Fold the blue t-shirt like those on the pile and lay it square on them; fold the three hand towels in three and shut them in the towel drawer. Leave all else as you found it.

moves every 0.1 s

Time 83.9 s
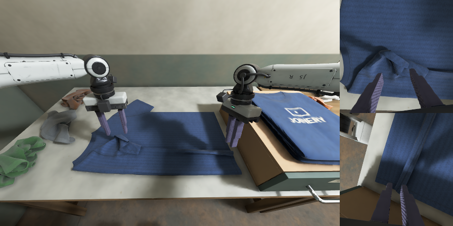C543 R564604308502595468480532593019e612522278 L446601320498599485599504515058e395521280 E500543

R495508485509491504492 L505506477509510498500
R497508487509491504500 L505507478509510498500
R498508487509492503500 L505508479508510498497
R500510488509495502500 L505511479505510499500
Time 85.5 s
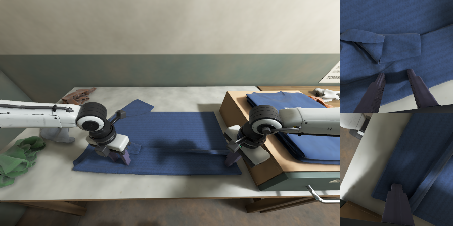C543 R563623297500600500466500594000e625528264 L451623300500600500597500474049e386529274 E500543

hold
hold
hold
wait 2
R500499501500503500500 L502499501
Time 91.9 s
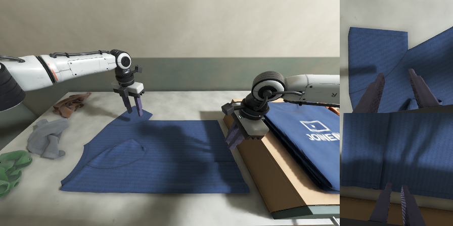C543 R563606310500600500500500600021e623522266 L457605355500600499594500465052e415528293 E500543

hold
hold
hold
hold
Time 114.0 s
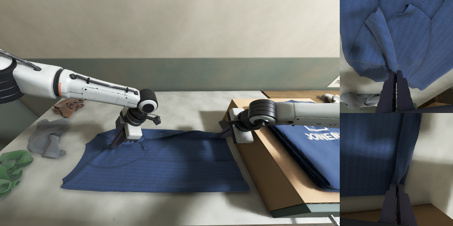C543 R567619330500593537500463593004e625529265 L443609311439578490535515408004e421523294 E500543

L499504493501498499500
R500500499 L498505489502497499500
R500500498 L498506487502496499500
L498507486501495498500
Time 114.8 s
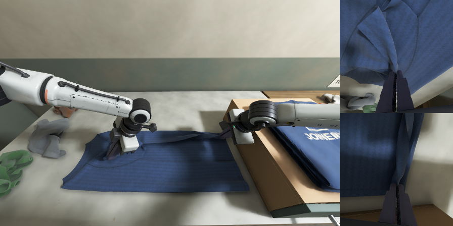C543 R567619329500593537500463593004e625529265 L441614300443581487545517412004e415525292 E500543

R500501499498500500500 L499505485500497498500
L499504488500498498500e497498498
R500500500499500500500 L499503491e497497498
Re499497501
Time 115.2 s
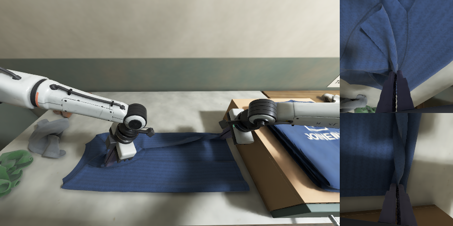C543 R567619329500594534500466594004e625529265 L441616295446583486548516414004e412525291 E500543

R500500500 L500500499
hold
hold
hold
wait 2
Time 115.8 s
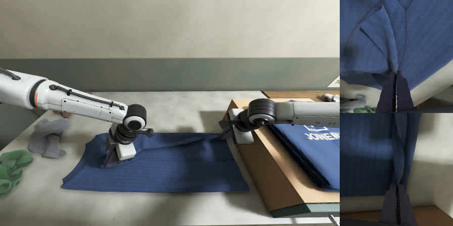C543 R567619329500594534501466594004e624528266 L441616294446583485548516414004e412525291 E500543

R500500500500500500526 L500500500501500500530
hold
hold
hold
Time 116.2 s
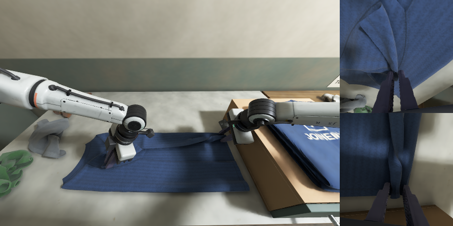C543 R567620329500594534501466594030e624528266 L441616294446583486548517414022e412525291 E500543

hold
hold
hold
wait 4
R500501499497500500500 L501500498500500497500
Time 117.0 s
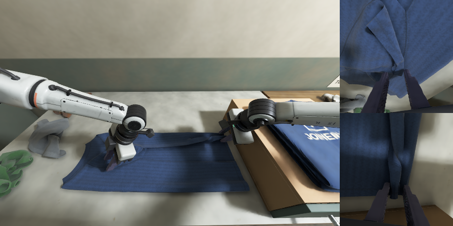C543 R567620329500594534501466594030e624528266 L441616294446583486548516414034e412525291 E500543

R500502498493500500500 L503501497500500494500
R500502497489500500500 L504501495500499492500
R500502495487500500500 L505502492500499490500
R500502491488500500500 L507502489500499490500
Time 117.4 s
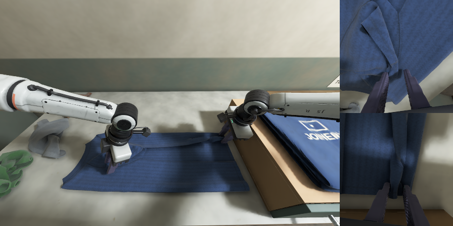C543 R567620327500598517501483598030e622527269 L443617291458590486551510414034e405525288 E500543

R500501488490499500500 L509502487501499491500
R500501484493499500500 L511501483501500492500
R500501480494500500500 L513501481500500492500
R500500480494501500500e502497497 L513501481500499493500
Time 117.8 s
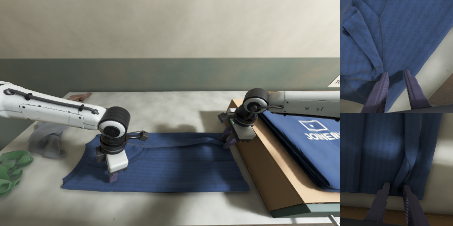C543 R567621319500600506500494600030e621528270 L448617284470594487552505415034e400525285 E500543

R500500481495500500500e500495498 L511501484501499493500
R500500486496500499500e500497499 L507501490501500493500
R500499490496500500503 L504499495501500494503
R499496493 L502496498501500495500
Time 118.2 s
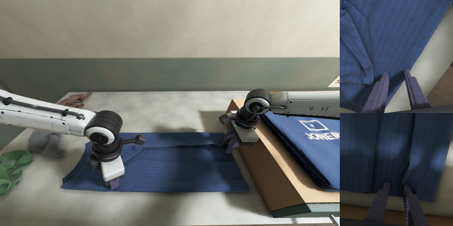C543 R567620313500600500500500600030e622526269 L451617280479597488553501415034e395526282 E500543

R499493495499500500505 L500493499502500496500
R499489496 L499490500502500496500
R498485497 L499487501502500496500
R498482497 L498483501502500496500
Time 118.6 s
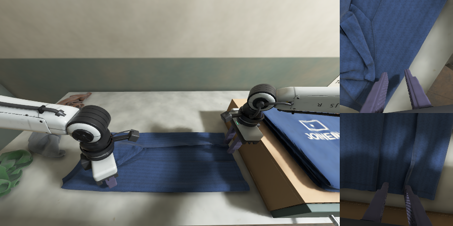C543 R566615312500600500500500600035e622524267 L451611280485599492553501415037e390524277 E500543

R497480497500500500504 L497481501502500496503
R497477498 L497479501502500496500e487490483
R497477498 L496477502502500497500
R497480499 L496481502501500497500
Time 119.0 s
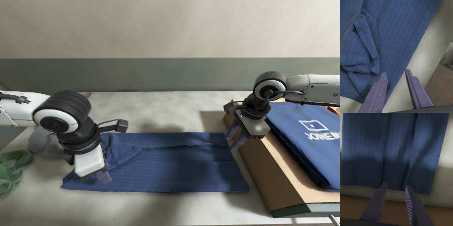C543 R565605311500600500500500600039e623521265 L449602281491599495553501415040e384521269 E500543

R498485500 L497487501501500498500
R499493500 L498493500
R500498500
hold
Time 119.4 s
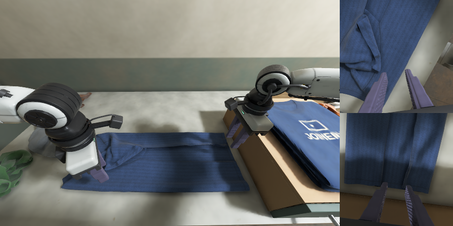C543 R565602311500600500500500600039e623520265 L448599281492600496553501415040e381520266 E500543

L500500501
R500499499500500500503 L498500502500500500508
R500494496 L491500507500503499500
R500487492500500500505 L481501513500507499523
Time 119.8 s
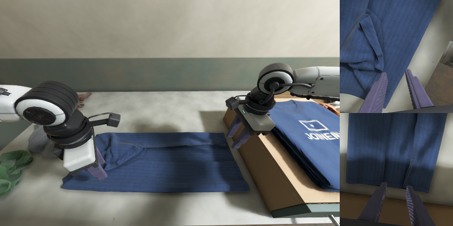C543 R565600309500600500500500600044e623520264 L445599283493600496550500413040e380521264 E500543

R500479487 L471502520501511498500
R500474483 L465503526501513497532
R500472480e505489486 L464504526501515498500
R500472479500500500505 L466506524501515498515
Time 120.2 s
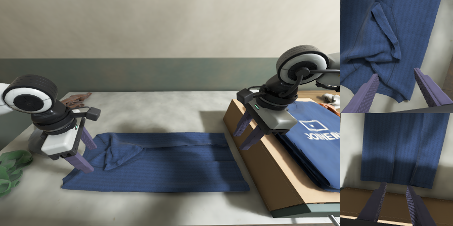C543 R565588302500600501500499600049e626516259 L431601294497600498531499405087e372527253 E500543

R500473478 L471507521501515498500
R500474478 L476507518502515498509
R501475478499502499500 L483508513502513499500
R502475476499503499500 L487509510501510499500
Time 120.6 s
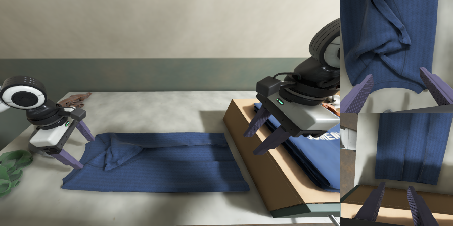C543 R565578293500600501501499600049e628514252 L422604300499600500512500401101e369531247 E500543

R506475475499504500500 L490511508500507499500
R511476474499506500500 L492514506500504500504
R516477473499507500500 L493516505501503501500e500499500
R520477473499507500500 L494518504501503500503e500501500
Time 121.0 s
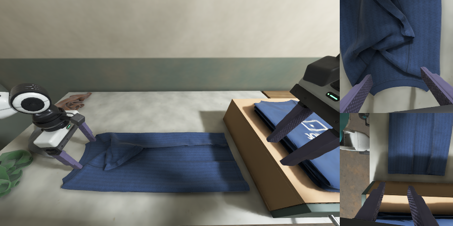C543 R570565280500600501511499599049e633515243 L417611304500600500503500400108e369532247 E500543

R522478474499507500500 L497518503501503500500
R522481475499507500500 L498518502500503500500
R519486481499507500500 L499515501
R516491486499507499500 L499512500
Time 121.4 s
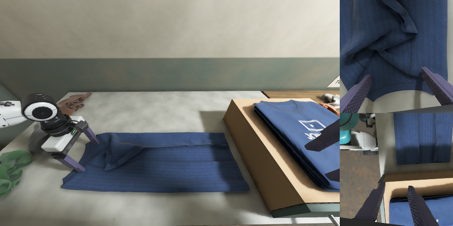C543 R579558270499600501521499598049e637522233 L416619304500600500500500400108e369534248 E500543

R515492488499508499500e503505487 L500510501
R514492490499508499500e503500483 L500510500
R511495493499506500500e501497484 L500510500
R505498496e500498492 L500509500
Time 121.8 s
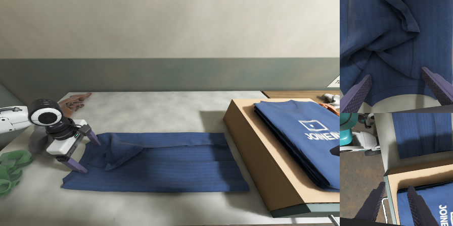C543 R585555266500600500531500595049e638523227 L416623304500600500500500400108e369535249 E500543

Re500498497 L500505500
hold
hold
L497502500
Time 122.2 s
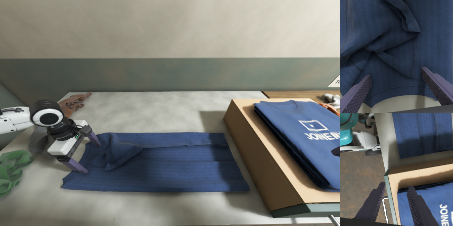C543 R585555266500600500531500595049e638523226 L416624304500600500500500400108e370535250 E500543

L494502500
L490501500
L488501500
L486502500
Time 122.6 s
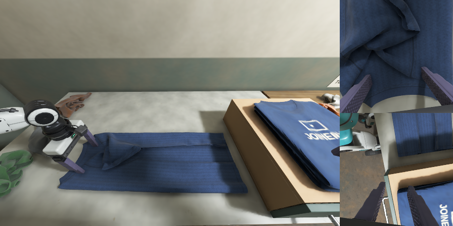C543 R585555266500600500531500595049e638523226 L412623304501600500500500400108e369536247 E500543

L486502500
L486501500
L485501500
L486502500
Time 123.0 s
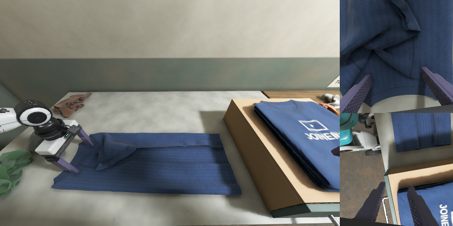C543 R585555266500600500531500595049e638523226 L407623304501600500500500400108e367536244 E500543

L487502500
L488501500
L491501499
L495502500
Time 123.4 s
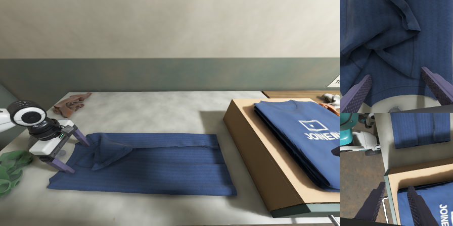C543 R585555266500600500531500595049e638523226 L403623304501600500500500400108e367537241 E500543

hold
hold
L499493500
L499483500
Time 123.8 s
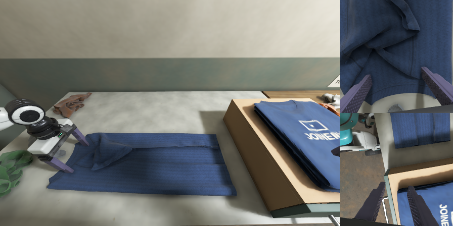C543 R585555266500600500531500595049e638523226 L402621304500600500500500400108e367537241 E500543

L499474500
L501469500500500500493
L504470500500496500500
L507473500500492500487
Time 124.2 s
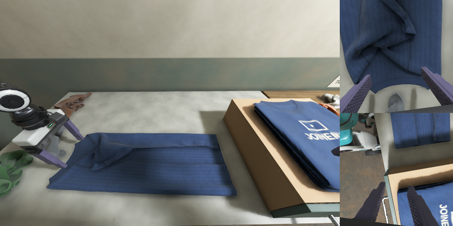C543 R585555266500600500531500595049e638523226 L403608304500600500505500400103e366536239 E500543

L513475500500490500500e502491505
L521476500500490500494e504488511
L527478501499490501500
L533480501499490500494
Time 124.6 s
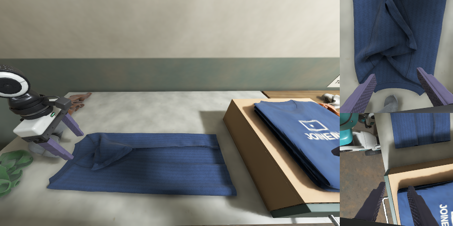C543 R585555266500600500531500595049e638523226 L414598305500600500520500402083e368531244 E500543

L538483500500490500500
L541485500500491500497
L536490501500493499500
L527494501500494499500
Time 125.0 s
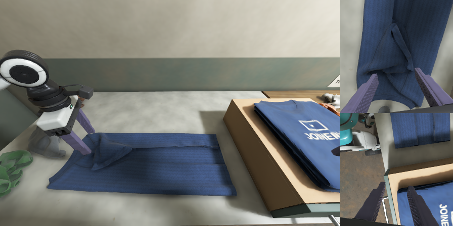C543 R584555266500600500531500595049e638523226 L430592305499600500532501405080e373526254 E500543

L514498500
R500500500
L500500500
L500500500
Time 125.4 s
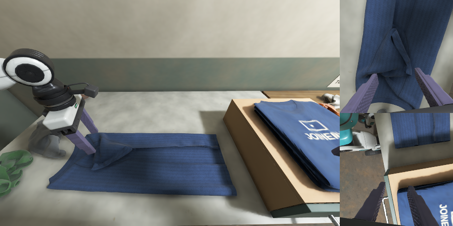C543 R585555266500600500531500595049e638523226 L432592305500600500534500406080e374525257 E500543

L502500500e501496500
L509500500500498500500
L519500500500495500495
L531500500500491500500
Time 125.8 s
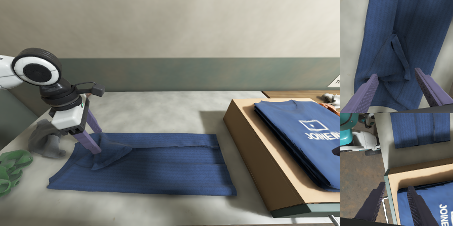C543 R585555266500600500531500595049e638523226 L438592305500600500539500408080e376522259 E500543

L539500500500489500492
L542500500500488500500e526487529
L543500501500488499500e528488528
L542500500500488499500e529489526
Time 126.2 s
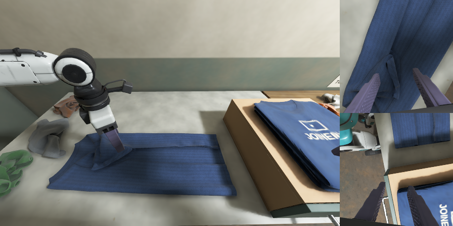C543 R585555266500600500531500595049e638523226 L457592305499600500556500417072e388517272 E500543

L542500500500488499494e531490524
L542500500500489499500e534491523
L542500500500489499497
L542500500500488499500
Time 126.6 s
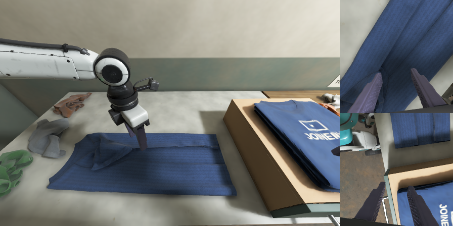C543 R585555266500600500531500595049e638523226 L476592305500600500570500428063e403513283 E500543

L541500500500488500497
L541500500500488500500
L542500500501488499500e538494512
L542501500501488499500e539493509
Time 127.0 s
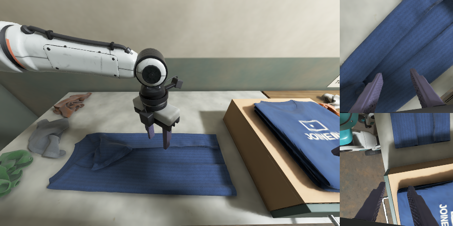C543 R585555266500600500531500595049e638523226 L495592305499600500582501443060e420511290 E500543

L542502500500488499496
L543504500500488499500
L544505500501487499500
L545507500501487500500
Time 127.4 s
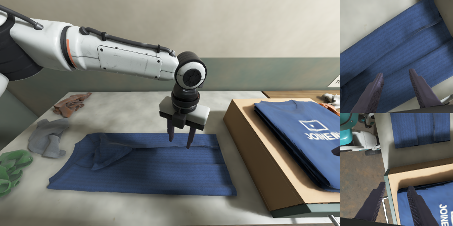C543 R585555266500600500531500595049e638523226 L511593304499600500591500458056e439511293 E500543

L545509500500487500496e545505500
L544511500500487499500e543506498
L542513500501488499500e541509496
L541515500501488499500
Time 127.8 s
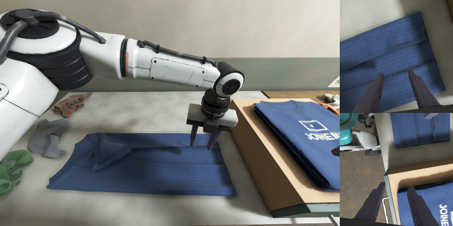C543 R585555266500600500531500595049e638523226 L533599304499600500598501479052e459514292 E500543

L537514500501488499496
L523509500501492499500e520513497
hold
hold
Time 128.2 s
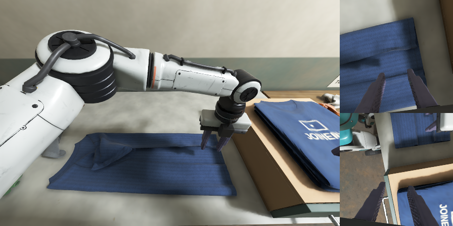C543 R585555266500600500531500595049e638523226 L542602304500600500599500489048e470520291 E500543

hold
hold
hold
L499500501 B500500498
R500500499 L498500501500499500500 B500500496
